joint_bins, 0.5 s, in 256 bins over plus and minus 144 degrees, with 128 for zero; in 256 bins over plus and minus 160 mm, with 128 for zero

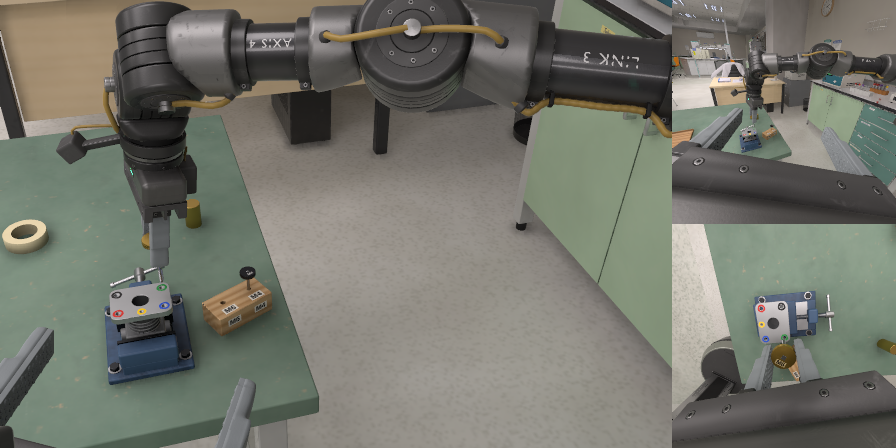R joints 97 -5 -139 23 -64 49 -94, 728 -168 149, 8 8 -99, 70 -72 0, 29. L joints 47 56 -28 119 -40 24 -112, 500 172 365, 21 -97 -7, -96 -20 -18, 110. Torso joints 744. Camera 300 404 686, 27 -76 -59, -94 -34 2

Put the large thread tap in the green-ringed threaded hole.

128 128 130 128 127 125 127 0 128 128 128 128 128 128 128 255 128
